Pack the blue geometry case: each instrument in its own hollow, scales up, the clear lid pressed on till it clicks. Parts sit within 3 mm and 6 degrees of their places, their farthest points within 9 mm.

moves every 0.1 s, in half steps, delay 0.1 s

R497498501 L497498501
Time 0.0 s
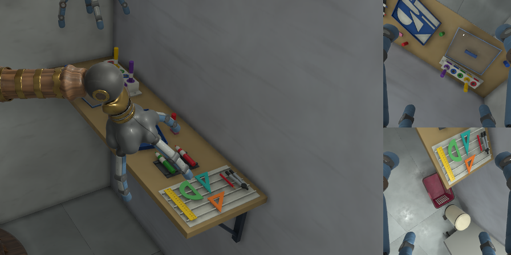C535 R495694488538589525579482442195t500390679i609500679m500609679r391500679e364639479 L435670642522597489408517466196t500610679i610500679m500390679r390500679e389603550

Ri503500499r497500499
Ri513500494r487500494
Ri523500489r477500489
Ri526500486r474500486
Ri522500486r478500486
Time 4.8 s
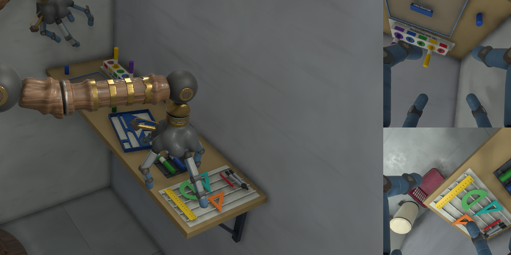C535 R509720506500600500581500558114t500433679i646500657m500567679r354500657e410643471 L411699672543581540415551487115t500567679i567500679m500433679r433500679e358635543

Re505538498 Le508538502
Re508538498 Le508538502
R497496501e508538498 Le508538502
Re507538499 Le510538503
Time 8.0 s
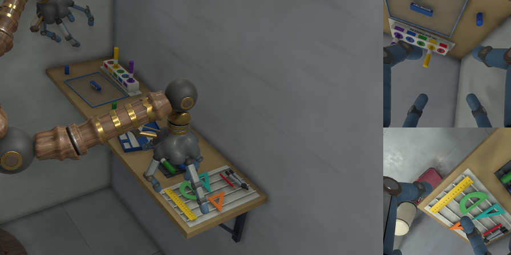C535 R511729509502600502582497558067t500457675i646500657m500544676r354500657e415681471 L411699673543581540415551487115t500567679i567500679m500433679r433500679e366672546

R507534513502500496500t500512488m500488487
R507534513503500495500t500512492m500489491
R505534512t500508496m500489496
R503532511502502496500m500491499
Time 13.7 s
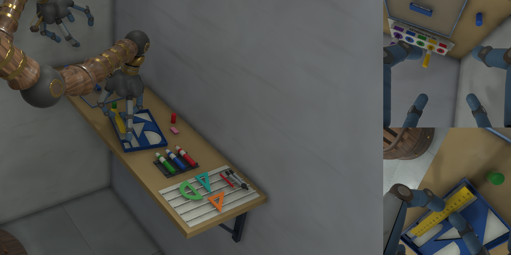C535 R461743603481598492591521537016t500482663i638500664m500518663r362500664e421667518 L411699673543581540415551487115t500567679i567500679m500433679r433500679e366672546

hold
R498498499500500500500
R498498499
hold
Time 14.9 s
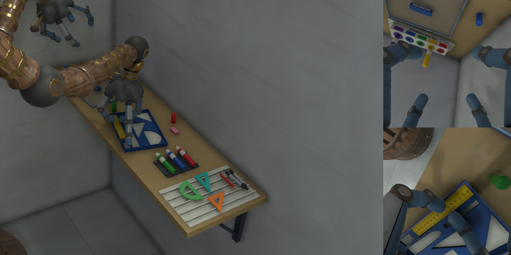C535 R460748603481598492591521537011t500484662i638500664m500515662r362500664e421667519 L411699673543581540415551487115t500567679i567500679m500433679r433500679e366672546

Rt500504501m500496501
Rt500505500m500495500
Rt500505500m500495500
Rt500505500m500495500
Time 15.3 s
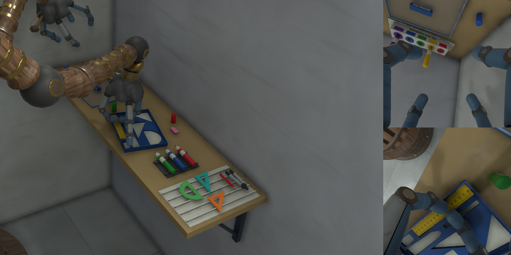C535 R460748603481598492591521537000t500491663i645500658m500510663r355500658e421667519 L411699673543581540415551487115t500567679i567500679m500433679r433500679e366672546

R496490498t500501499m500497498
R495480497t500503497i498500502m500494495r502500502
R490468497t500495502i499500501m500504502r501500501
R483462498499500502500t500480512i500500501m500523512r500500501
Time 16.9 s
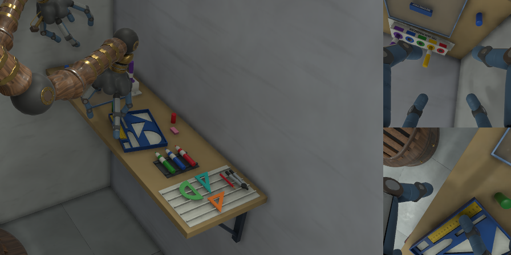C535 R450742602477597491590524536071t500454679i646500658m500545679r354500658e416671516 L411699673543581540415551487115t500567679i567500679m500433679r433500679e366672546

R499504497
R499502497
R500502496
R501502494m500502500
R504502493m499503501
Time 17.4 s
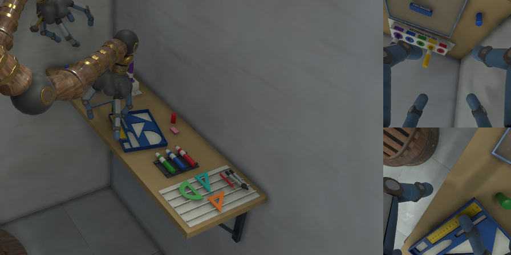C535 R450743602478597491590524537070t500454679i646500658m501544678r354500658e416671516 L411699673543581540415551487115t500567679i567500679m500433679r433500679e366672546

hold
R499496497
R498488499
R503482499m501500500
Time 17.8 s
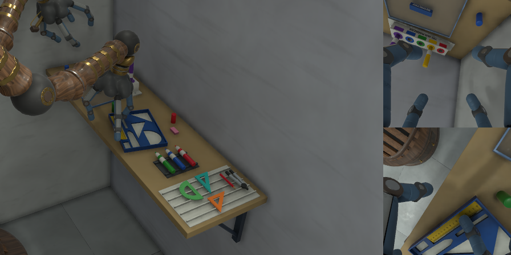C535 R450742601478597491590524536072t500454679i646500658m500546679r354500658e416671516 L411699673543581540415551487115t500567679i567500679m500433679r433500679e366672546

R511482501m500499500
R528488503502500496500
R545496506
R540502506502500496500
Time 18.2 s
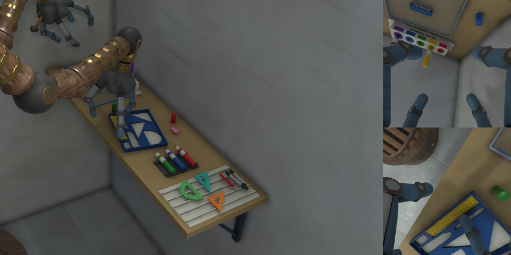C535 R455740602479597492590523537072t500454679i646500658m500546679r354500658e419669517 L411699673543581540415551487115t500567679i567500679m500433679r433500679e366672546

R525504504
R511502501
hold
hold
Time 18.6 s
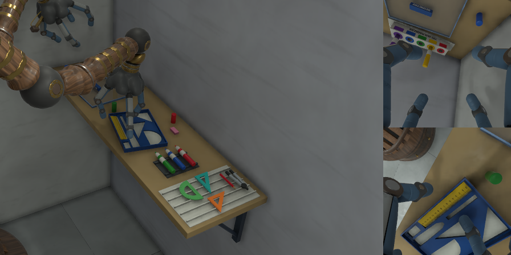C535 R460741603480598492591522537072t500454679i646500658m500546679r354500658e421667519 L411699673543581540415551487115t500567679i567500679m500433679r433500679e366672546

R497500496501500498500
hold
R498498499
hold
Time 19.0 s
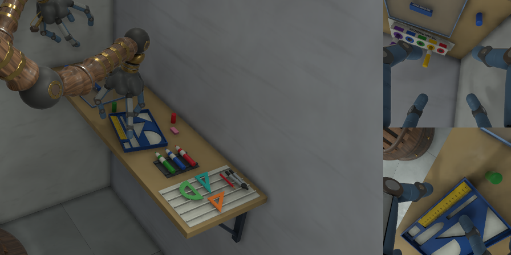C535 R460741603481598493591521537072t500454679i646500658m500546679r354500658e421668518 L411699673543581540415551487115t500567679i567500679m500433679r433500679e366672546

hold
R499498497
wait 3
R497494496
R496490495
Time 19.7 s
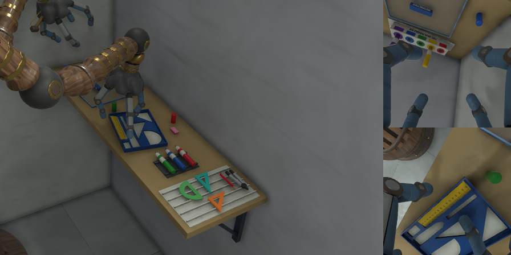C535 R460740603481598492591521537072t500454679i646500658m500546679r354500658e421668518 L411699673543581540415551487115t500567679i567500679m500433679r433500679e366672546

R490490493
R484494487499500502500
R484500487
R490504490
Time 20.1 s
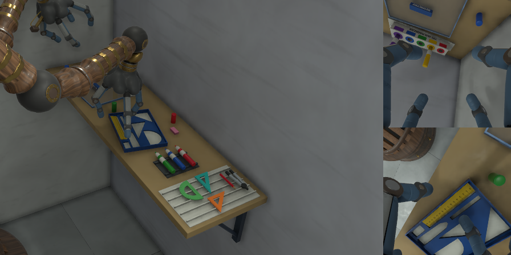C535 R458739601480598492591521537072t500454679i646500658m500546679r354500658e419670516 L411699673543581540415551487115t500567679i567500679m500433679r433500679e366672546

R492502494
R490500493499500502500
R484498487
R478498482499500502500
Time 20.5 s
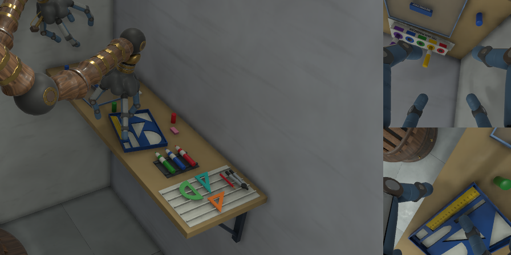C535 R456740599479597492590522537072t500454679i646500658m500546679r354500657e417671514 L411699673543581540415551487115t500567679i567500679m500433679r433500679e366672546

R476504481
R480508482499500502500
R486510488
R494510494499500502500
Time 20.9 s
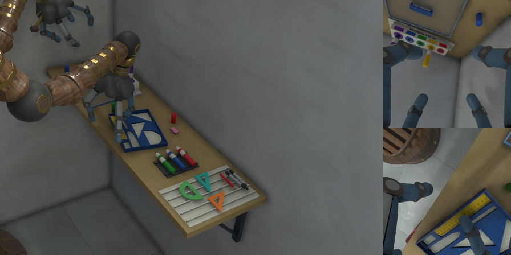C535 R451741596478597491590523536072t500454679i646500658m500546679r354500658e414674511 L411699673543581540415551487115t500567679i567500679m500433679r433500679e366672546

R498508499
R498508499
R498506499
hold
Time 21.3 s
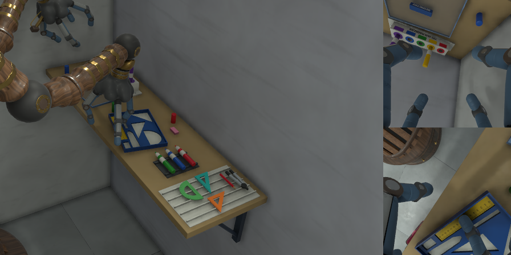C535 R451743596478597491590524536071t500454679i646500658m500545679r354500658e414674512 L411699673543581540415551487115t500567679i567500679m500433679r433500679e366672546

R501500498
R504500500
R504500500m501502500
R504498500
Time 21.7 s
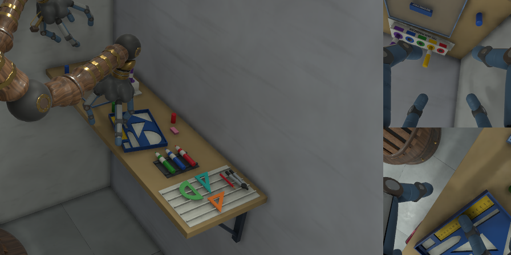C535 R452744596478597491590524536070t500454679i646500658m500544679r354500658e415674512 L411699673543581540415551487115t500567679i567500679m500433679r433500679e366672546

R500494500
R498490499
R500484500
R506480506m499500500
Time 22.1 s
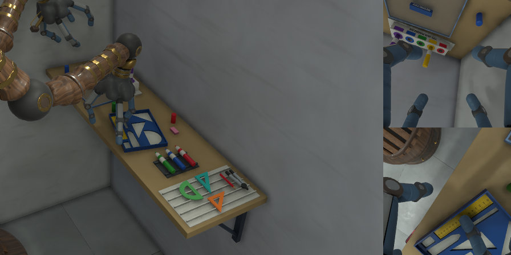C535 R453742596478597491590524536072t500454679i646500658m501546679r354500658e415673512 L411699673543581540415551487115t500567679i567500679m500433679r433500679e366672546

R524484519502500496500
R536494531501500494500
R533500527
R520504518502500496500
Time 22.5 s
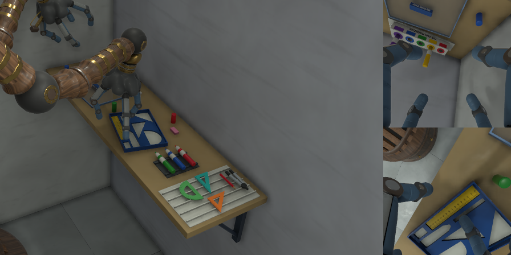C535 R459740602480598491591522536072t500454679i646500658m500546679r354500657e420668518 L411699673543581540415551487115t500567679i567500679m500433679r433500679e366672546

R508502506
hold
hold
hold
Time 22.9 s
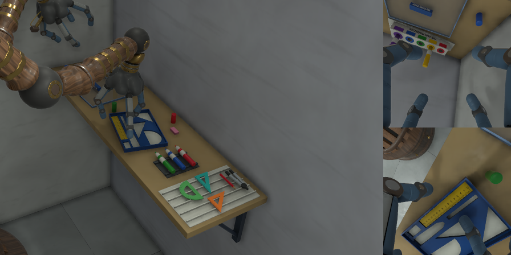C535 R460741603481598492591521537072t500454679i646500658m500546679r354500658e420668518 L411699673543581540415551487115t500567679i567500679m500433679r433500679e366672546

R504496493500504500500t500503496m500497496
R511494483498512499500t500508490m500491489
R521492468497522496500t500511486m500488485
R530492453494532494500t500511489m500488489e504510471
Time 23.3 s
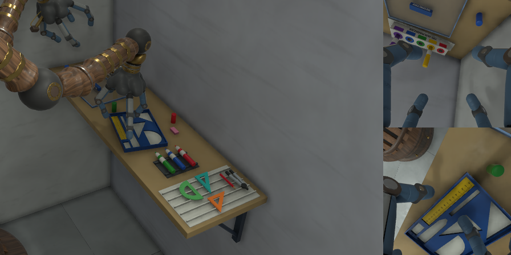C535 R463740599482598493594520528055t500463669i646500658m500537669r354500658e420669516 L411699673543581540415551487115t500567679i567500679m500433679r433500679e366672546

R541494436493544492500t500510493m500489494
R553496426493554492500m500490498
R556496421493560492500t500504499m500488499
R558496417491560491500t500502500m500489500
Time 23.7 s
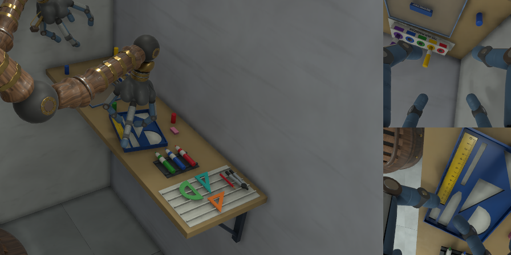C535 R475739584485599495598514488032t500472662i646500657m500524663r354500657e419673507 L411699673543581540415551487115t500567679i567500679m500433679r433500679e366672546

R556498417491560491500t500503500m500495500
R558498417493560492500t500503500m500496500
R558500417493560492500t500504500
R560500418494560490500t500505500
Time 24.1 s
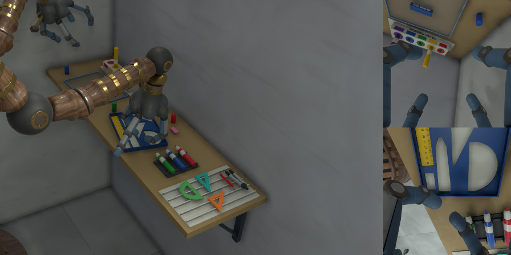C535 R488739565488599496582507443022t500476663i646500657m500518663r354500657e418676500 L411699673543581540415551487115t500567679i567500679m500433679r433500679e366672546

R557500419496560491500t500505500
R558500417496560491500t500505500
R557500419496560491500t500499500m500499499
R557500419498562492500t500502498i498500502m500495496r502500502
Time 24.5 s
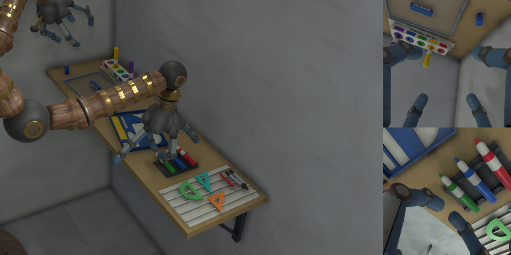C535 R501739547493600498547501412016t500481663i646500657m500517663r354500657e417678495 L411699673543581540415551487115t500567679i567500679m500433679r433500679e366672546

R557502419498562492500t500502500i501500500m500499500r499500500e518494480
R558504417497560494500t500503499i499500501m500497498r501500501e520492479
R557504419499558493500t500505497i495500505m500493495r505500505
R553506426499556493500t500501501i501500499m500502501r499500499
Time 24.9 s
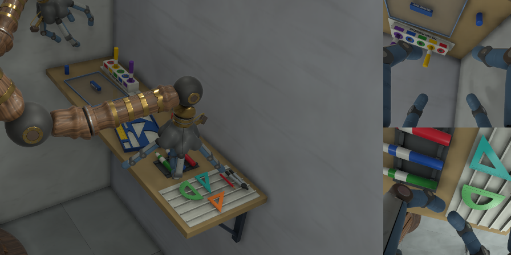C535 R515741529497600499501499400009t500484661i643500661m500513660r357500661e420677490 L411699673543581540415551487115t500567679i567500679m500433679r433500679e366672546

R545506438498548495500
R534508450500538496500i504500496r496500496
R521508468500524496500
R512508482499514497500
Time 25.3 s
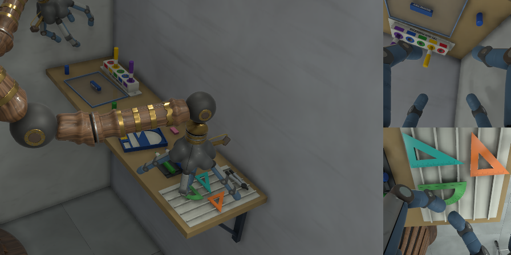C535 R523743518499600500471500404013t500484663i646500658m500516662r354500658e423676488 L411699673543581540415551487115t500567679i567500679m500433679r433500679e366672546

hold
R498500499
R497498501
hold
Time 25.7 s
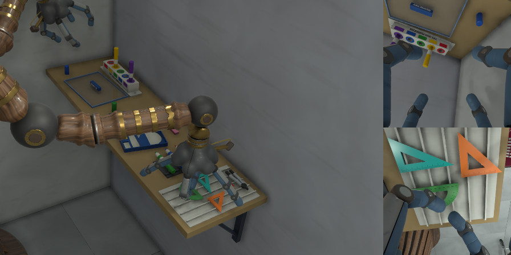C535 R524744517499600500469500405013t500484663i646500657m500516662r354500657e424675488 L411699673543581540415551487115t500567679i567500679m500433679r433500679e366672546

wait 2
R498504499
R498510499
R498516499
R498518499501498498500
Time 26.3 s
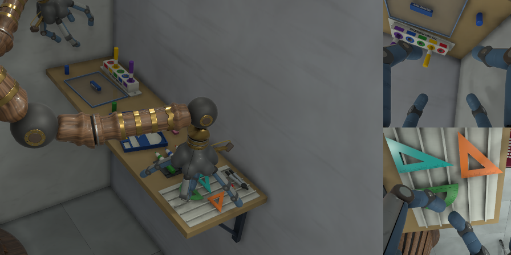C535 R524746517499600500469500405013t500484663i646500657m500516662r354500657e424675488 L411699673543581540415551487115t500567679i567500679m500433679r433500679e366672546

R498516499
R498512499
R497506501
hold
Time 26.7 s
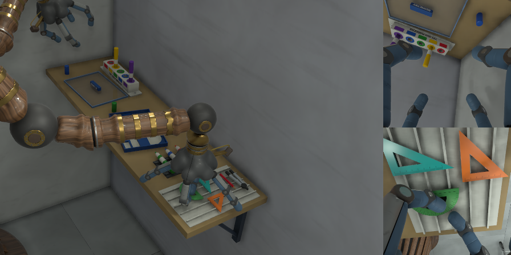C535 R524749516500600500470500405012t500484662i646500657m500516662r354500657e424675488 L411699673543581540415551487115t500567679i567500679m500433679r433500679e366672546

R497502501
Rt500501501m500498500
Rt500503501m500496500
Rm500495500
Rt500503502m501500500
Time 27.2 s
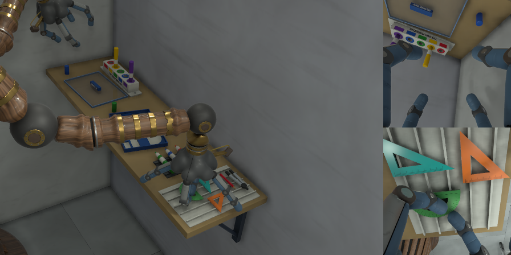C535 R524749517500600500470500405008t500487662i646500657m500515664r354500657e424675488 L411699673543581540415551487115t500567679i567500679m500433679r433500679e366672546

Rt500499500i498500502m500498498r502500502
Ri495500504r505500504
Rt500498500i494500505r506500505
Ri494500505r506500505
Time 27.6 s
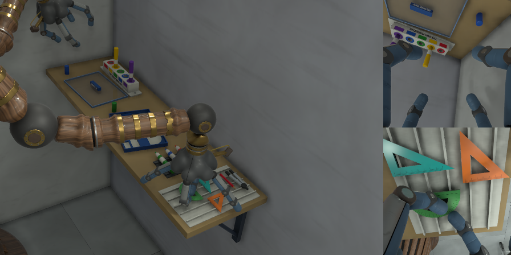C535 R524749517500600500470500405008t500487661i642500661m500515663r358500661e424675488 L411699673543581540415551487115t500567679i567500679m500433679r433500679e366672546

hold
Ri497500503r503500503
hold
R497498501
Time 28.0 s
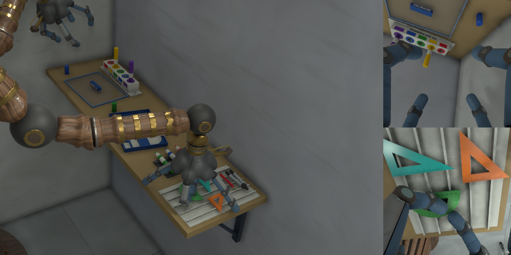C535 R524749517500600500470500405008t500487661i638500664m500515663r362500664e423676488 L411699673543581540415551487115t500567679i567500679m500433679r433500679e366672546

R496490503500498500500i500500499r500500499
R494480506500492500500
R490468519500478500500i500500499r500500499
R483462536501462498500i499500501r501500501
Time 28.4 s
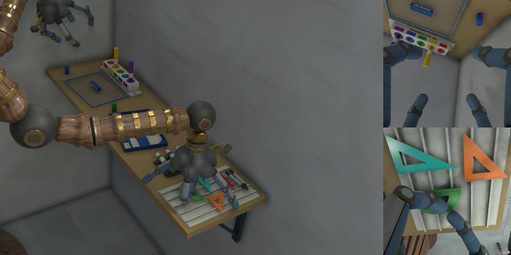C535 R523746518500600500478500402007t500487662i638500664m500513662r362500664e423676488 L411699673543581540415551487115t500567679i567500679m500433679r433500679e366672546

R481468540501458498500t500504501i508500494m500496501r492500494
R488484523500476500500
Rt500504501i507500494m500496501r493500494
Rt500505500m500495500
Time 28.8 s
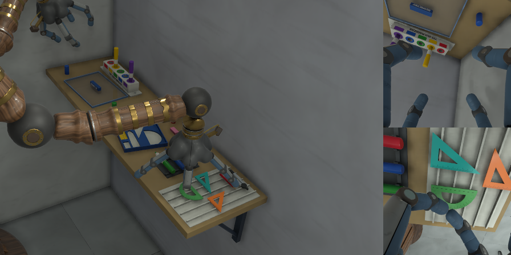C535 R521742524501600501497501400000t500491663i645500659m500510663r355500659e422676489 L411699673543581540415551487115t500567679i567500679m500433679r433500679e366672546

R499498497500502500500t500501500m500499500
R499498493500508500500t500498500m500502500
R502498488500514500500t500494499m500505499
R506500480500522500500t500493499m500507499
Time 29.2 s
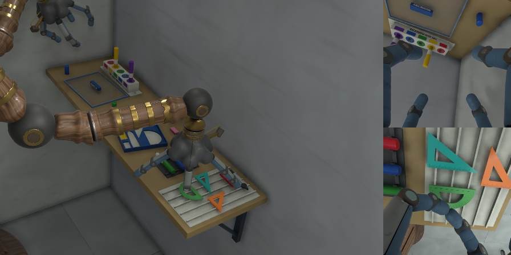C535 R522742522501600501492501400002t500489663i646500657m500511663r354500657e422676489 L411699673543581540415551487115t500567679i567500679m500433679r433500679e366672546

R508502477500526500500t500494500
R508506477499526502500
R508512481499522502500
R504516488500514500500
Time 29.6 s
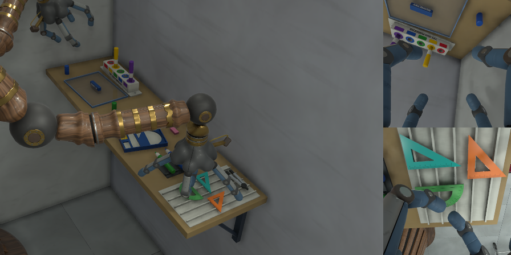C535 R524744518499600500473500404013t500484663i646500657m500516663r354500657e424675489 L411699673543581540415551487115t500567679i567500679m500433679r433500679e366672546

R501520494
R499520497498502499500
R498516499
R497510501
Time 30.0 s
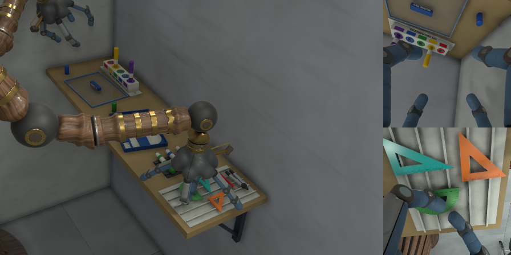C535 R524749517499600500470500405013t500483663i646500657m500516663r354500657e424675489 L411699673543581540415551487115t500567679i567500679m500433679r433500679e366672546

R497504501
R497500501
hold
Rt500504500m500496500
Rt500505500m500495500
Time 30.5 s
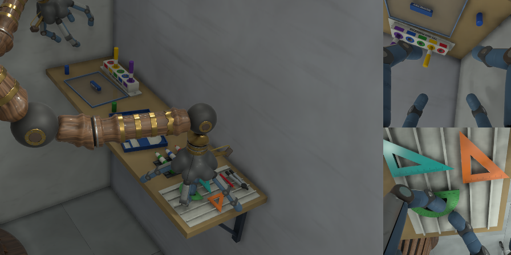C535 R524749517500600500470500405013t500484663i646500657m500516663r354500657e424675489 L411699673543581540415551487115t500567679i567500679m500433679r433500679e366672546

Rt500505500
Rt500501499m500499499
Rt500501498i496500503m500498498r504500503
Ri495500505r505500505
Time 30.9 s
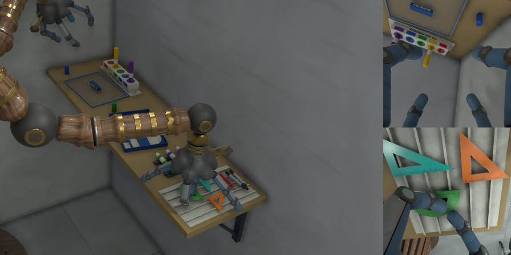C535 R524749517500600500470500405008t500487664i646500657m500514663r354500657e424675489 L411699673543581540415551487115t500567679i567500679m500433679r433500679e366672546

Ri495500504r505500504
Ri495500505r505500505
hold
R497494501
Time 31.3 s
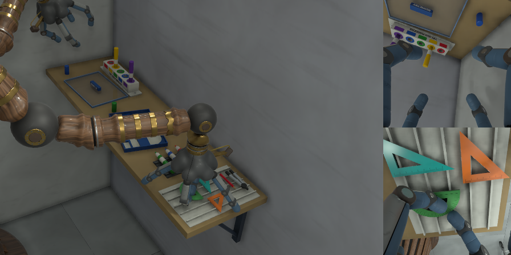C535 R524749517500600500470500405008t500486663i640500663m500514663r360500663e424675489 L411699673543581540415551487115t500567679i567500679m500433679r433500679e366672546

R496486503501498498500i499500500r501500500
R494476511501490498500t500502499i502500498r498500498
R489466524500474500500i501500499r499500499
R482462538500458500500i498500501r502500501
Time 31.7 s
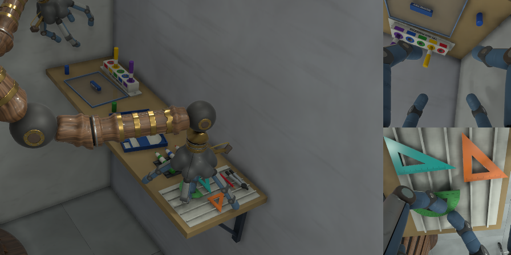C535 R524746518500600500476500403008t500486663i639500663m500514663r361500663e423676489 L411699673543581540415551487115t500567679i567500679m500433679r433500679e366672546

R475464555503440499500
R470470568504428497500
R469476574502422496500
R469480574502420496500
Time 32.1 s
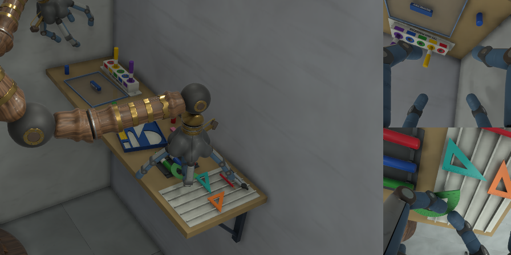C535 R519739531502600502524502403008t500487663i636500665m500514663r364500665e421677491 L411699673543581540415551487115t500567679i567500679m500433679r433500679e366672546

R469484574502420496500
R468488573503420495500
R469490574503420495500e506496506
R469492574501420494500e511492506
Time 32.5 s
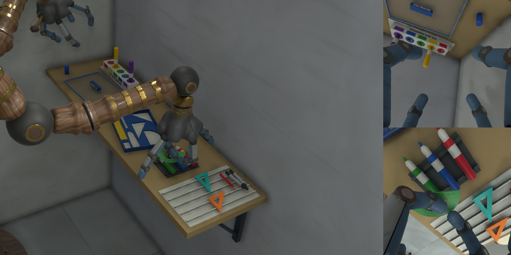C535 R512736548503600505577500436008t500487663i636500665m500514663r364500665e420677492 L411699673543581540415551487115t500567679i567500679m500433679r433500679e366672546

R469496574501418494500
R467498575501418494500
R468500573501420494500
R469500574502420492500
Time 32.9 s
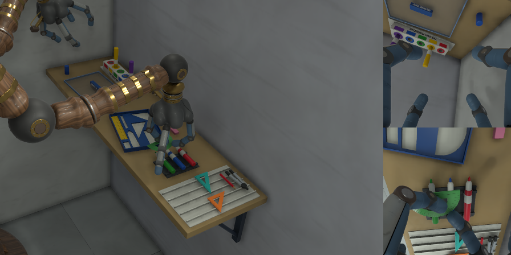C535 R505736565505600507600496494008t500487663i636500665m500514663r364500665e421675495 L411699673543581540415551487115t500567679i567500679m500433679r433500679e366672546

R469504574500420491500
R468508573500420491500
R469510570498422490500
R473514567498428490500
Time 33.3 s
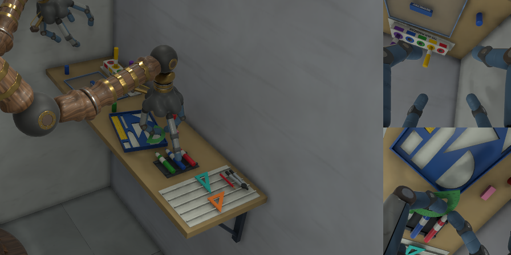C535 R499737582506599510584490553008t500487663i636500665m500514663r364500665e424673499 L411699673543581540415551487115t500567679i567500679m500433679r433500679e366672546

R477520556499440493500
R481520540501454494500
R488518523502472496500
R492516511501488498500
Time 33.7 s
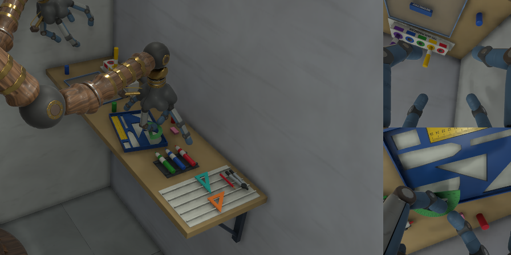C535 R495742593507599511554487583008t500487663i636500665m500514663r364500665e425671503 L411699673543581540415551487115t500567679i567500679m500433679r433500679e366672546

hold
hold
hold
hold
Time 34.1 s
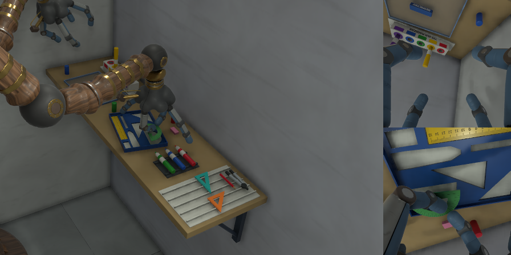C535 R494744594507599511551487585008t500487663i636500665m500514663r364500665e425671503 L411699673543581540415551487115t500567679i567500679m500433679r433500679e366672546

R498504499
R498510499500498500500
R498514499
R501516498
